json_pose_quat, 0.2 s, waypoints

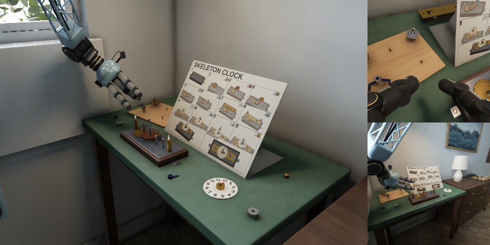R 798 158 129, 49 -54 -68, -69 -72 8, 29, tips 0 -27 176, 30 124 157, 0 25 177, -30 124 157. Base. Camera 19 -659 494, 74 54 -40, 59 -80 0
{"arm": {"position": [0.798, 0.158, 0.129], "rotation": [0.180, 0.858, -0.326, 0.354], "gripper": 0.029, "thumb": [0.000, -0.027, 0.176], "index": [0.030, 0.124, 0.157], "middle": [0.000, 0.025, 0.177], "ring": [-0.030, 0.124, 0.157]}, "base": [0.000, 0.000, 0.000]}

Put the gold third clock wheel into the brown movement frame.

{"arm": {"position": [0.839, 0.177, 0.124], "rotation": [0.144, 0.882, -0.252, 0.371], "middle": [0.000, 0.026, 0.177]}}
